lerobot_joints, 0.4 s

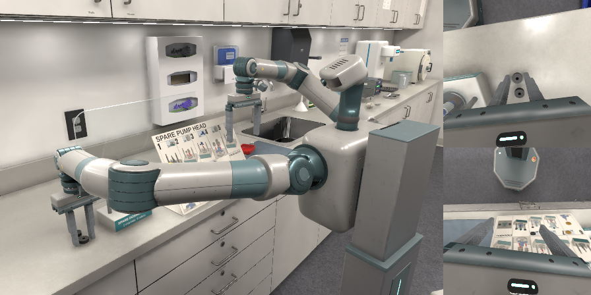R joints 116 6 -79 101 -62 98 -81, 435 79 235, 0 0 -100, 0 100 0, 128. L joints -21 101 13 86 101 -83 9, 470 701 17, 0 0 -100, -18 98 0, 39. Torso joints 636. Base. Camera -454 902 615, 73 -59 -34, -63 -78 0
{"right_j1.pos": 115.6, "right_j2.pos": 6.4, "right_j3.pos": -78.6, "right_j4.pos": 100.8, "right_j5.pos": -62.1, "right_j6.pos": 98.0, "right_j7.pos": -81.0, "right_grip.pos": 100, "left_j1.pos": -20.9, "left_j2.pos": 101.0, "left_j3.pos": 13.4, "left_j4.pos": 86.2, "left_j5.pos": 100.7, "left_j6.pos": -82.8, "left_j7.pos": 9.0, "left_grip.pos": 31, "t1.pos": 636.1, "forward.pos": 0.0, "left.pos": 0.0, "turn_left.pos": 0.0}

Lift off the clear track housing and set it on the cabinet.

{"right_j1.pos": 115.6, "right_j2.pos": 6.5, "right_j3.pos": -78.6, "right_j4.pos": 100.9, "right_j5.pos": -62.1, "right_j6.pos": 98.0, "right_j7.pos": -81.0, "right_grip.pos": 100, "left_j1.pos": -15.6, "left_j2.pos": 104.0, "left_j3.pos": 14.5, "left_j4.pos": 84.3, "left_j5.pos": 103.4, "left_j6.pos": -89.6, "left_j7.pos": 8.1, "left_grip.pos": 31, "t1.pos": 636.2, "forward.pos": 0.0, "left.pos": 0.0, "turn_left.pos": 0.0}
